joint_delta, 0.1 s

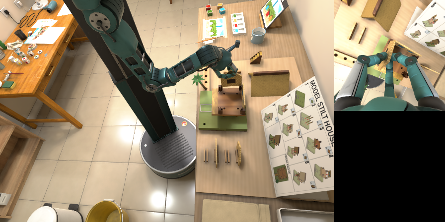R joints -58 5 118 42 -93 98, 226 387 241, 20 39 -90, 82 -56 -6, 2, tips 0 -14 153, 6 3 152, -6 4 150. Torso joints 834. Base. Camera 715 -32 975, -55 8 -83, 45 87 -20

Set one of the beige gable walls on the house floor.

R501501498501496503498t501516491i489490492m511495493 B500500500
